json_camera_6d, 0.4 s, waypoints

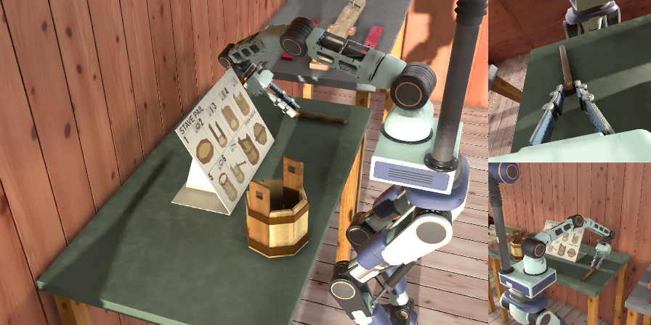R 167 -188 2038, 76 64 10, -35 54 -76, 27. Base. Camera 1856, -3 -82 -57
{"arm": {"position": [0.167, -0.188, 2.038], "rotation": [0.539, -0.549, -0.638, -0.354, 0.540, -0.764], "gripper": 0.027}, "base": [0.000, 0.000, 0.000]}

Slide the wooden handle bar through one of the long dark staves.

{"arm": {"position": [0.166, -0.206, 2.030], "rotation": [0.547, -0.511, -0.663, -0.423, 0.515, -0.746], "gripper": 0.000}, "base": [0.000, 0.000, 0.000]}
